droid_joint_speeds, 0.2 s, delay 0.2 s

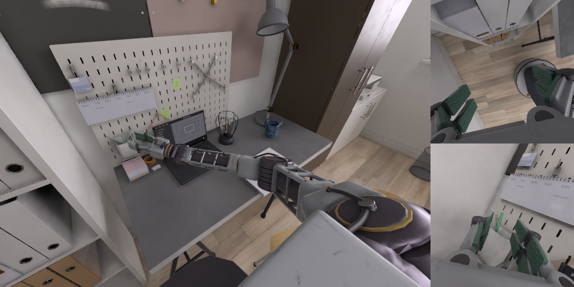R joints 50 33 -64 65 28 28 21, 815 -120 219, 73 65 19, 63 -76 18, 46. L joints 99 79 -87 118 -83 100 -140, 466 366 325, 0 0 -100, 0 -100 0, 112. Torso joints 339. Camera 97 -49 694, 64 -46 -62, -58 -81 0

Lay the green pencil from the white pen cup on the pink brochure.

[0.08, -0.16, -0.01, -0.16, -0.02, 0.01, 0.01, 0.63, 0.00, 0.00, 0.00, 0.00, 0.00, 0.00, 0.00, 0.00, 0.000]
